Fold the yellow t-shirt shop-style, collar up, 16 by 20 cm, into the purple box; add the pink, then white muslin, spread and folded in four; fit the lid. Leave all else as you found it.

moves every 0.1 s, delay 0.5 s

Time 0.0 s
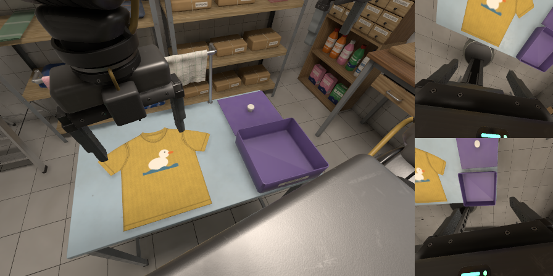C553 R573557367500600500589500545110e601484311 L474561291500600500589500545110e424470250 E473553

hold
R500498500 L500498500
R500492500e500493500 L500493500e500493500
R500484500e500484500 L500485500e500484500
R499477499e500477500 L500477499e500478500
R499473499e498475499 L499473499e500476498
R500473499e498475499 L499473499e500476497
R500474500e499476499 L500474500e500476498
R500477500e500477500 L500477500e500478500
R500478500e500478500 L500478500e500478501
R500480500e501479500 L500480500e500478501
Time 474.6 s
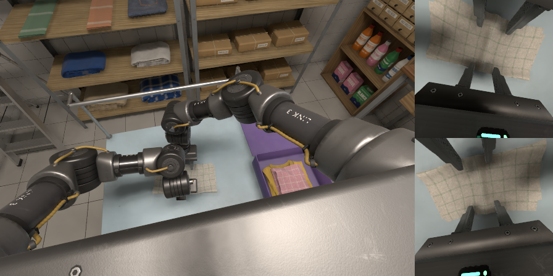C560 R475693321501598479400500495046e523588327 L476691299499598521600500505040e417614290 E488560

R500504499 L500506501500504500500
R500502499498500500500 L500504500500503500500
hold
R501500500500500500500
hold
hold
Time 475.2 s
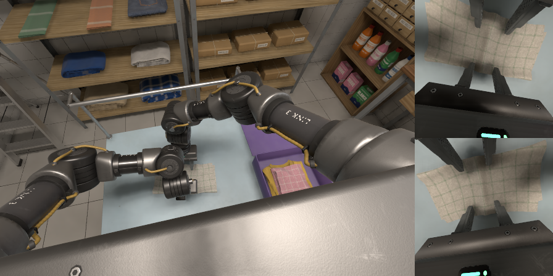C560 R475694321501597476400500495042e522589326 L476693299500598521600500500043e416613290 E488560

hold
hold
R500503500 L500503500
R500508499 L500508500
R500512498 L500512500
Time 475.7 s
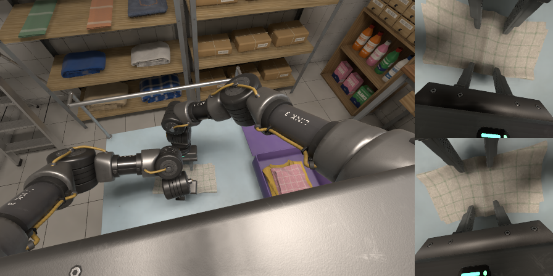C560 R475694320501597476400500495042e522590326 L476694299500598521600500498043e415613290 E488560

R500513499 L500513500
R499511499 L500510500
R499507499 L500507500
L499505501500500500497
R500504500 L499504501
R500503500 L499503500499500500490
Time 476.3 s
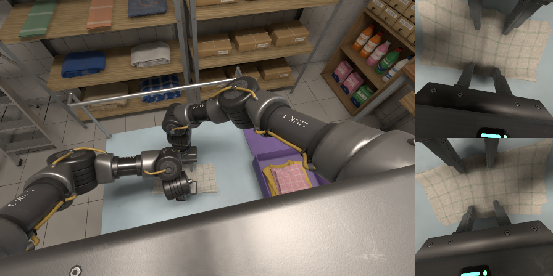C560 R475698320501597476400500495042e521592324 L476697299500598521600501498043e415615289 E488560

hold
R500502500 L499502500500500501509
hold
hold
hold
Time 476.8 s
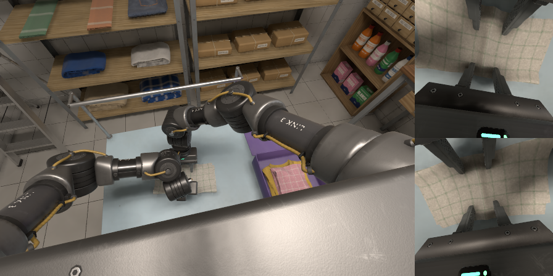C560 R475699321501597476400500495042e520593324 L476699300500598521600500498034e414615289 E488560

hold
hold
R500502500500500500495
hold
hold
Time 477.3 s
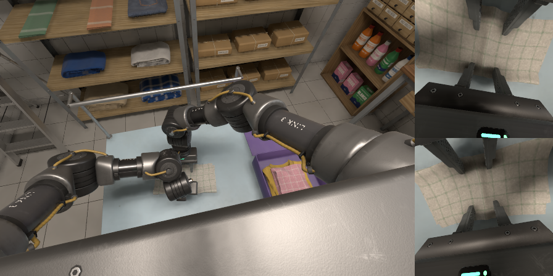C560 R475699320501597476400500495042e520593323 L476699300500598521600501498041e415615289 E488560

R501503500
R501503500500500500494
hold
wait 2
R500502500500500500494
hold
